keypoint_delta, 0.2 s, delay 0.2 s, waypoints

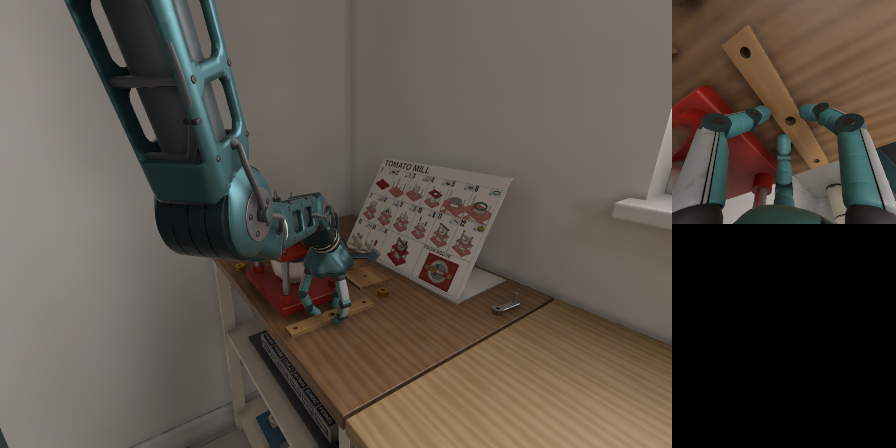R -19 403 635, 0 100 0, -45 0 -89, 40, tips 0 -27 153, 26 15 153, -23 14 153. Base. Camera 420, 0 32 95, 100 1 0

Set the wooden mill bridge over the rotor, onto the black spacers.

R500497500491501483507500514t500506498i491494497m509495497 B500500500
